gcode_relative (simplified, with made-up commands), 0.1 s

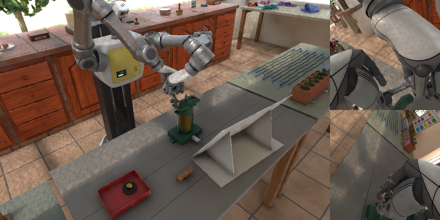R 527 9 201, 16 -5 -99, 27 96 -1, 6, tips 17 40 135, 26 61 135, 6 62 135, -11 43 72. L 588 -30 220, -19 5 -98, 46 89 -4, 9, tips 17 -33 122, 18 -69 124, 7 -47 80, -11 -43 71. Base. Camera 1269 -652 765, -63 53 -57, 65 76 -3

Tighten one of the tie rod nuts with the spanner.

T1 G91 G1 X2.1 Y4.6 Z0.0 A0.0 B0.0 C-0.5 S0.0
T2 G91 G1 X1.5 Y2.4 Z0.0 A0.0 B0.0 C-1.5 S8.9
